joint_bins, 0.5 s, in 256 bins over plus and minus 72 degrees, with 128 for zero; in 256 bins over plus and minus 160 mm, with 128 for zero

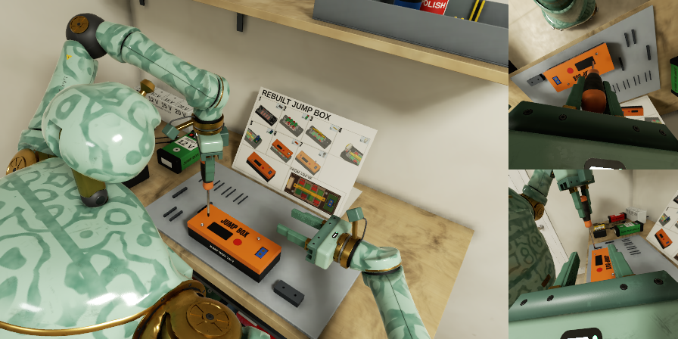R joints 74 64 -75 109 -31 62 -109, 431 -125 221, -13 99 -6, 99 13 -1, 50. L joints 147 26 -116 115 155 -89 69, 387 97 259, 0 2 -100, 51 86 2, 29. Torso joints 285. Base. Camera -56 -440 804, 59 52 -61, 69 -72 5

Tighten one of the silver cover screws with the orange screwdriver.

128 128 128 128 128 128 128 117 128 134 125 136 122 131 209 0 129 128 128 128
